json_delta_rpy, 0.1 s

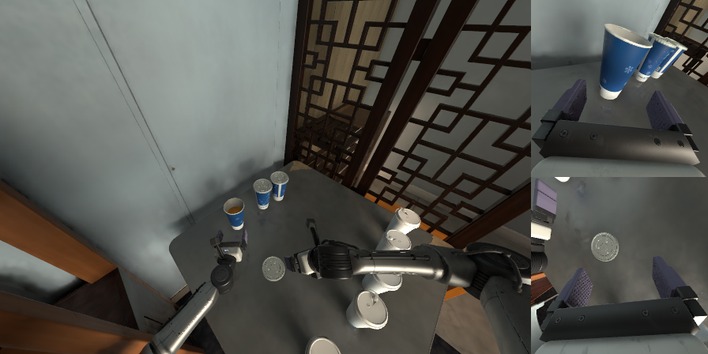R 446 -202 929, 46 14 -88, 10 -99 -11, 94. L 636 14 849, 95 -30 -9, -29 -95 15, 94. Base. Camera 240 -22 1522, 71 -19 -68, -26 -97 0

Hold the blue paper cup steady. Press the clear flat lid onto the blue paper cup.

{"right": {"position": {"x": 4.6, "y": 13.8, "z": -18.8}, "rotation": {"roll": -0.6, "pitch": -1.3, "yaw": 1.7}}, "left": {"position": {"x": 1.9, "y": -0.2, "z": -1.3}, "rotation": {"roll": 1.3, "pitch": -1.2, "yaw": 0.3}}}
